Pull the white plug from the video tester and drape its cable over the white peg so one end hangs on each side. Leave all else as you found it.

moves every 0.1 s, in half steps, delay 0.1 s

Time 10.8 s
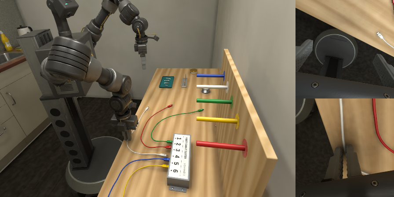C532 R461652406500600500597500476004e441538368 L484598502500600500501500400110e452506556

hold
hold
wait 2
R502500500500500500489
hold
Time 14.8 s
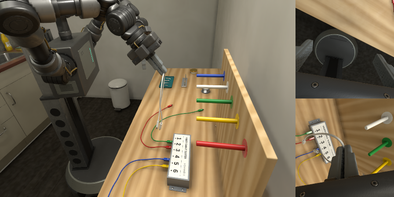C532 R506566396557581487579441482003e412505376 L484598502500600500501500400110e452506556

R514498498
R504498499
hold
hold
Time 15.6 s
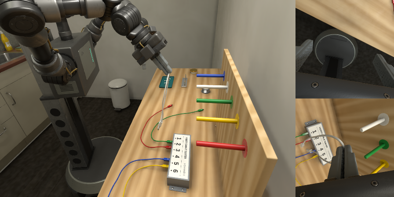C532 R510566395557581487579441482003e415506378 L484598502500600500501500400110e452506556

hold
hold
hold
hold
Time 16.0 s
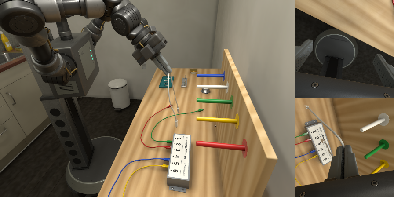C532 R510566395557581487579441482003e415506378 L484598502500600500501500400110e452506556

hold
hold
hold
hold
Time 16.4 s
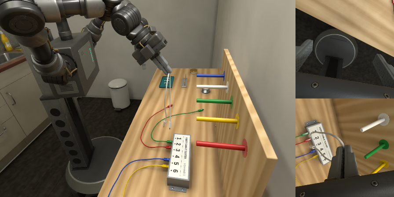C532 R510566395557581487579441482003e415506378 L484598502500600500501500400110e452506556

hold
hold
hold
hold
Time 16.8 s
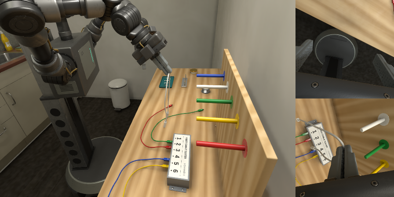C532 R510566395557581487579441482003e415506378 L484598502500600500501500400110e452506556

hold
hold
hold
hold
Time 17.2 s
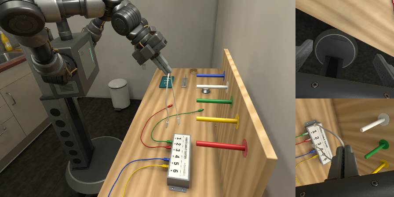C532 R510566395557581487579441482003e415506378 L484598502500600500501500400110e452506556

hold
hold
hold
hold
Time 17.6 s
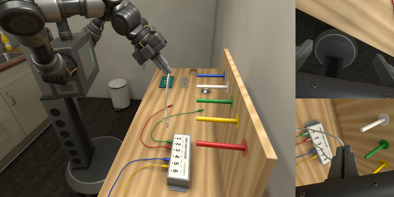C532 R510566395557581487579441482003e415506378 L484598502500600500501500400110e452506556

hold
hold
hold
hold
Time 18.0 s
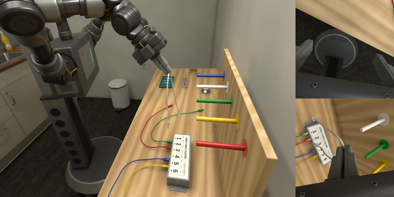C532 R510566395557581487579441482003e415506378 L484598502500600500501500400110e452506556

hold
hold
hold
hold
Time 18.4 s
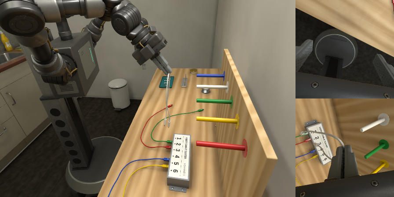C532 R510566395557581487579441482003e415506378 L484598502500600500501500400110e452506556

hold
hold
hold
R502500500
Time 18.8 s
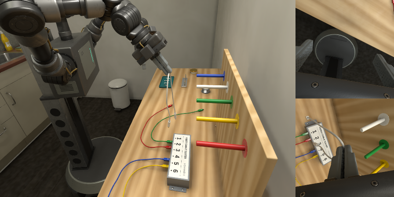C532 R510566395557581487579441482003e415506378 L484598502500600500501500400110e452506556

R510502497
R521502495
R532504490
R542506486
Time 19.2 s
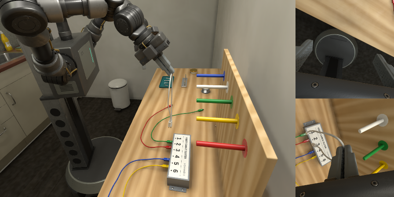C532 R513566394557581487579441482003e416506378 L484598502500600500501500400110e452506556

R551508485e542520500
R557506482e549524499
R566508475
R575508472
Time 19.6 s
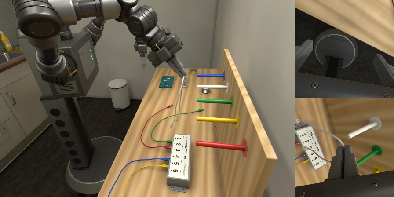C532 R524568390557581487579441482003e425509379 L484598502500600500501500400110e452506556

R572510474500500500500
R564512477e553530511
R553518481e546534504
R545524482500500498500
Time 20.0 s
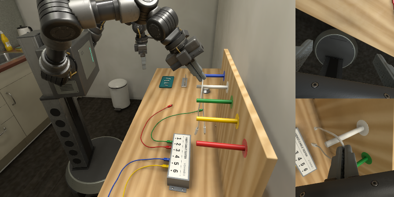C532 R538570385557581487579442482003e436513383 L484598503500600500501500400110e453506556

R537524483
R528522486
R517518492
R506516497500500500510
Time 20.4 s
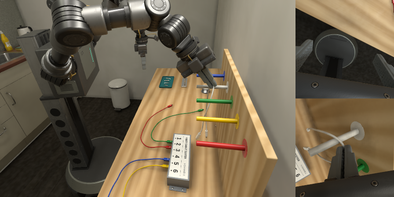C532 R545575382557581487579442482003e443518384 L484598502500600500501500400110e453506556

R500512498500500500507
R500510500
R504508499
R506508499
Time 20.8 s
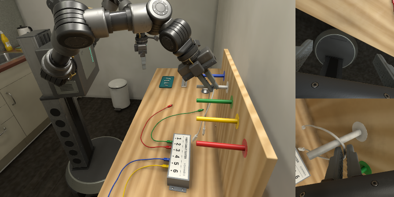C532 R546578381557581487579442482009e444519384 L484598502500600500501500400110e453506556

hold
hold
hold
hold
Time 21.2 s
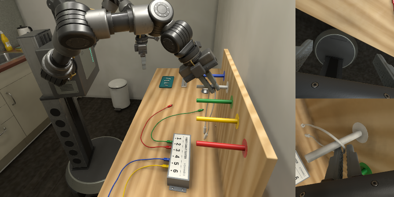C532 R547579381557581487579442482009e445520384 L484598502500600500501500400110e453506556

hold
R500498500500500500519
R498496502500500500520
R487482504
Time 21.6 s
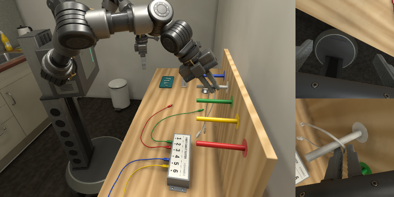C532 R547579381557581487579442482017e445520384 L484598502500600500501500400110e453506556

R475466507498500500515
R456456508
R442454510500500500521
R430460512
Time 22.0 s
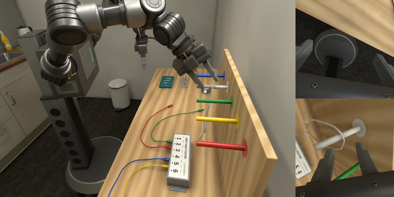C532 R540572383557581487579441482047e440516383 L484598502500600500501500400110e453506556

R424470512500500500527
R422476511
R422478511502500502526
R420478511
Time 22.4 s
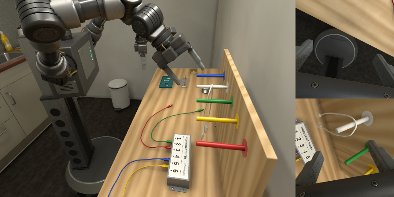C532 R525565385558580487578441482088e427512377 L484598502500600500501500400110e453506556

R424480512500500502515
R438482509e456500480
R457488506
R479496503
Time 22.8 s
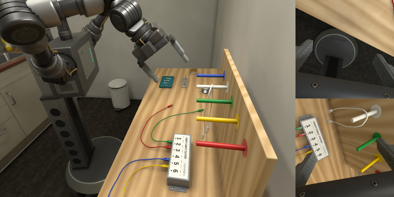C532 R512562387558581487579441482110e415511372 L484598502500600500501500400110e453506556

hold
hold
hold
hold
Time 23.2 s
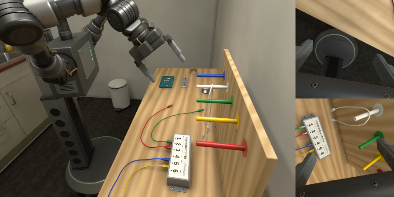C532 R509561387557581487579441482110e414511372 L484598502500600500501500400110e453506556

hold
hold
hold
hold
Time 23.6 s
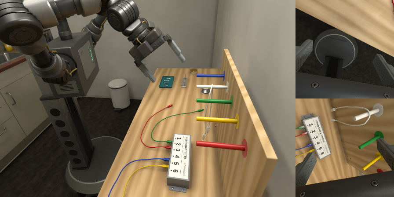C532 R509561387557581487579441482110e414511372 L484598502500600500501500400110e453506556

hold
hold
hold
hold
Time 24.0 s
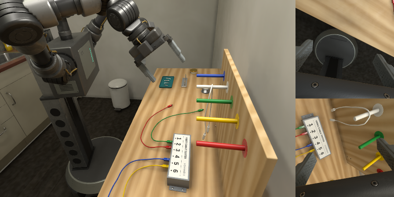C532 R509561387557581487579441482110e414511372 L484598502500600500501500400110e453506556

hold
hold
hold
hold
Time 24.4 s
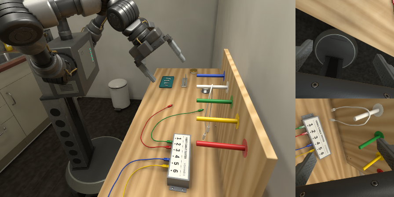C532 R509561387557581487579441482110e414511372 L484598502500600500501500400110e453506556

done
